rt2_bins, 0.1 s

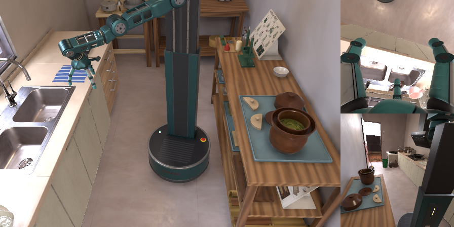R 434 -414 316, 0 0 -100, 100 0 0, 148, tips 0 -84 153, 73 42 153, -73 42 153. Base. Camera 1480 371 1127, -72 -21 -66, -26 96 -3

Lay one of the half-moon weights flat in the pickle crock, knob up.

0 128 128 128 128 128 128 0 128 128 128 128 128 128 128 128 128 130 128 132
